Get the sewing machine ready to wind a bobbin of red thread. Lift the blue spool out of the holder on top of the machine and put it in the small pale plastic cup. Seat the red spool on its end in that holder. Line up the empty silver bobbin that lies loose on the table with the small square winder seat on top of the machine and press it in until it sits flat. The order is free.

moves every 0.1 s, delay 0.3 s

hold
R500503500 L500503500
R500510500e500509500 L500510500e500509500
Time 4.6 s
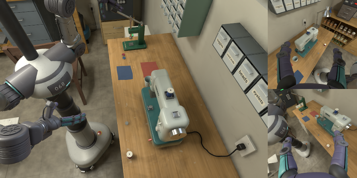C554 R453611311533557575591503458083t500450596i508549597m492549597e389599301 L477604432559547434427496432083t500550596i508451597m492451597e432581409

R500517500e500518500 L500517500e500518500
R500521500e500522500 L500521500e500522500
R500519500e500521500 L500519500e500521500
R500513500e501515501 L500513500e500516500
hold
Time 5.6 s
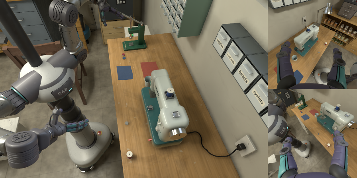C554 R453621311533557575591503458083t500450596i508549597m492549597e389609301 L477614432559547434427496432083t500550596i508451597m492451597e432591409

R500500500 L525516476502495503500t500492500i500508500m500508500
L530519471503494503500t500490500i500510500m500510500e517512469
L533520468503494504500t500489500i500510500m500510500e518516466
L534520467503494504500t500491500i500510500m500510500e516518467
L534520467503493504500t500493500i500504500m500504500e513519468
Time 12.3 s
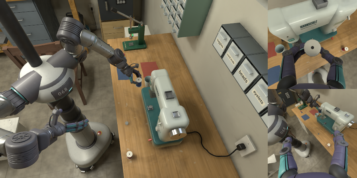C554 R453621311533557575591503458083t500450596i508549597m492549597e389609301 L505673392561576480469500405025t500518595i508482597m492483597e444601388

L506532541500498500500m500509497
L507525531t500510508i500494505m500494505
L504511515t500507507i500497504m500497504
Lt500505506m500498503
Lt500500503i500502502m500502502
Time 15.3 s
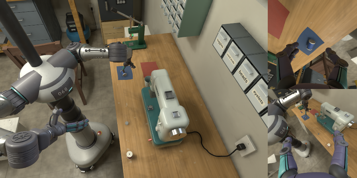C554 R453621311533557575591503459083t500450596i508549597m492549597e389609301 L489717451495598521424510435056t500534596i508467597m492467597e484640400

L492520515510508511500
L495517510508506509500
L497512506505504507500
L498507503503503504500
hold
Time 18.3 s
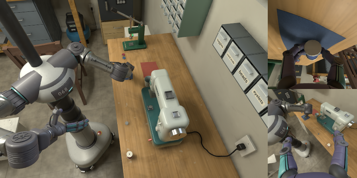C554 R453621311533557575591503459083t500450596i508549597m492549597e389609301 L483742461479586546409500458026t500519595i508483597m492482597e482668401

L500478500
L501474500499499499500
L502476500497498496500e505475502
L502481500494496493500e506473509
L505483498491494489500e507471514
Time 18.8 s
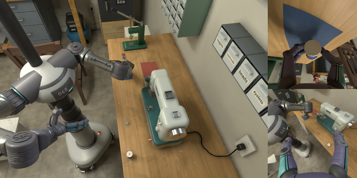C554 R453621311533557575591503459083t500450596i508549597m492549597e389609301 L483735461479587546409500458026t500519595i508483597m492482597e483661399

L508483496489493487500e504468515
L511483494489492487500e502469516
L513484493489492487500e500471515
L514486493489492486500e499476515
L515488492489492486500e498480514
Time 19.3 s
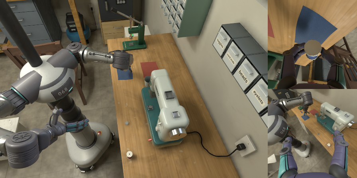C554 R453621311533557575591503459083t500450596i508549597m492549597e389609301 L486725460491595531415509449026t500519595i508483597m492482597e486645406

L516489492489492486500e498484513
L517490492489492486500
L518492491488493486500
L518493491488493486500
L518493491489492486500
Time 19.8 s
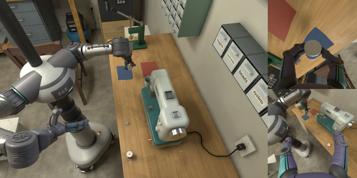C554 R453621311533557575591503459083t500450596i508549597m492549597e389609301 L495718455513598511427517434026t500519595i508483597m492482597e485634413

L518494490489492487500
L518495490489492487500
L518496490489492486500
L518497491488492486500
L518498491488493486500
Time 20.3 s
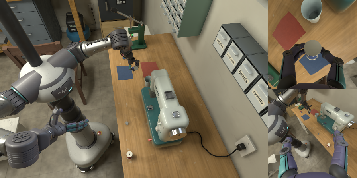C554 R453621311533557575591503458083t500450596i508549597m492549597e389609301 L505714450537593495442519421026t500519595i508483597m492482597e483630420

L518500490489493486500
L519501490489492486500
L519503490489492486500
L518505491489492487500
L517507491489493487500
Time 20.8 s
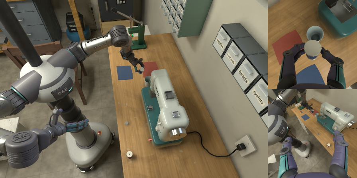C554 R453621311533557575591503459083t500450596i508549597m492549597e389609301 L515713444562577484459514410026t500519595i508483597m492482597e483631427

L515510492489493487500
L511510495491494489500
L507509498494495492500
L504506499496497496500
L501503499498499498500
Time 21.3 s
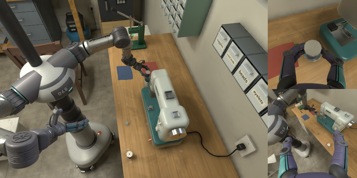C554 R453621311533557575591503458083t500450596i508549597m492549597e389609301 L525717440581556480474503403026t500519595i508483597m492482597e484641433

hold
hold
hold
L500509500
L501519500
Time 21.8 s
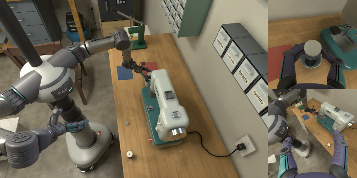C554 R453621311533557575591503458083t500450596i508549597m492549597e389609301 L526719439585550481478500402026t500519595i508483597m492482597e484644435

L501521500
L500516500
L499508500
hold
L500500500
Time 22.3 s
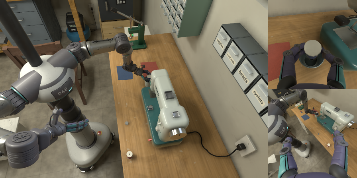C554 R453621311533557575591503458083t500450596i508549597m492549597e389609301 L527727439585550481478500403026t500519595i508483597m492482597e484651435

L500500500
Lt500482494i500516494m500516495
Lt500494499i500506499m500506499
Lt500501500i500499500m500499500
hold
Li500499500m500499500
Lt500500499i500499500m500499500
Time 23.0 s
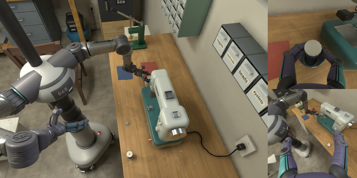C554 R453621311533557575591503459083t500450596i508549597m492549597e389609301 L527727439584550481478500403028t500521596i508482597m492482597e484652435

Lt500502500i500497500m500497500
Lt500503500i500496500m500497500
Li500497500m500497500
Li500497500
Lt500500501
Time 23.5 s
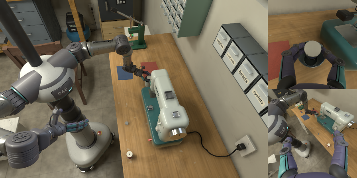C554 R453621311533557575591503459083t500450596i508549597m492549597e389609301 L527727439584550481478500403034t500523595i508479597m492479597e484652435

Lm500499500
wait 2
L500496500t500503500i500497500m500496500
L500490500t500507500i500494500m500493500
L500485500t500507500i500493500m500493500
L498481500
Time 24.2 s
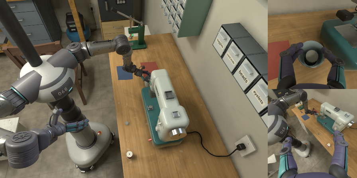C554 R453621311533557575591503459083t500450596i508549597m492549597e389609301 L527727439584550481478500403037t500524596i508476597m492477597e484651435

L491481497500502500500
L484483492501506501500
L478487480501509501500
L474491467502511501500
L474494458502513502500
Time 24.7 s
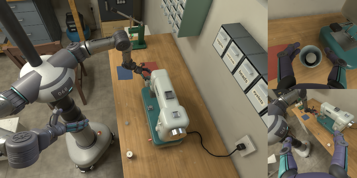C554 R453621311533557575591503459083t500450596i508549597m492549597e389609301 L524719438584550479475500403051t500531596i508469597m492470597e484642435

L477497454502514502500
L480499453502514502500
L481500452502513502500
L482500451502513502500
L483501451502514502500
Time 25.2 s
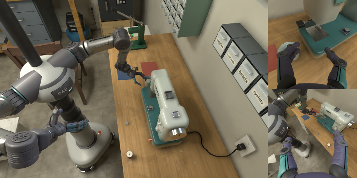C554 R453621311533557575591503459083t500450596i508549597m492549597e389609301 L513715421577553465457502410051t500531596i508469597m492469597e485638427

L485502451502514502500
L486502451502513502500
L486503450502513502500
L487504450501513502500
L488504450501513502500
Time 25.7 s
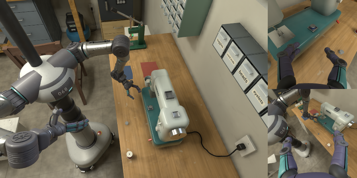C554 R453621311533557575591503458083t500450596i508549597m492549597e389609301 L503716392562558448434504425051t500531596i508469597m492469597e485636409

L489504450502514502500
L490505450502514501500
L491505449502513501500
L491506449502513502500
L493507449502513502500
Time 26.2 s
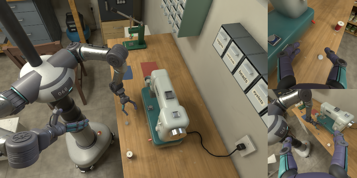C554 R453621311533557575591503459083t500450596i508549597m492549597e389609301 L496718364546562436417503444051t500531596i508469597m492469597e480637392

L495509450502514502500
L497510450502514502500
L500511451502513502500
Re500501500 L502512454501512502500e503534501
L505511467501509501500
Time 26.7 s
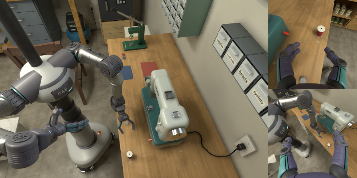C554 R453621311533557575591503458083t500450596i508549597m492549597e389609301 L492723336527566429406502466051t500531596i508469597m492469597e474642381

L503509479501507502500
L504507485500506501500
L510504493500502499500e507534523
L510501499
hold
